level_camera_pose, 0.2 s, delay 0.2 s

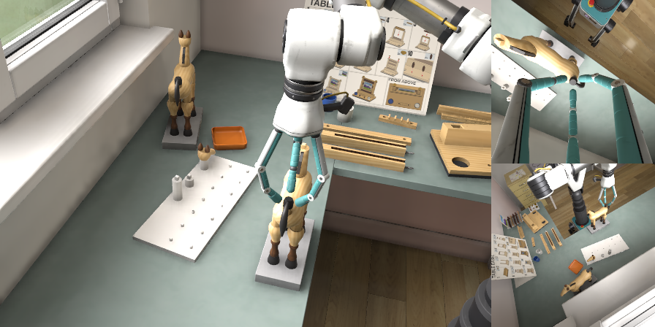R 104 581 687, 0 100 0, -19 0 -98, 28, tips 0 -20 200, 17 10 200, -17 10 199. Base. Camera 1535, 3 60 80, 100 -5 0
R526645422500600500481500402028t500500500i500500500m500500500 B500500500

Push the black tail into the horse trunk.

R526644422500600500481500402022t500504500i496498500m503499500
